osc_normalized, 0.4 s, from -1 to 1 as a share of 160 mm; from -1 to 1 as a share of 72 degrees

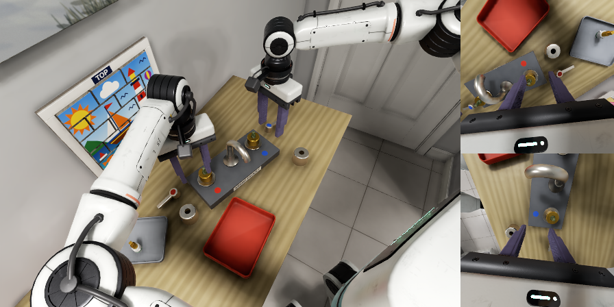R 534 -49 128, -1 0 -100, 99 11 -1, 56. L 525 202 121, -1 0 -100, 13 99 0, 56. Base. Camera 174 281 660, 52 -28 -81, -54 -84 -6

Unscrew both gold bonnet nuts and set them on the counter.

[0.213, 0.166, -0.077, -0.003, 0.003, -0.276, 0.13, 0.114, -0.178, -0.040, -0.001, -0.004, -0.172, 0.13, 0.000, 0.000, 0.000]
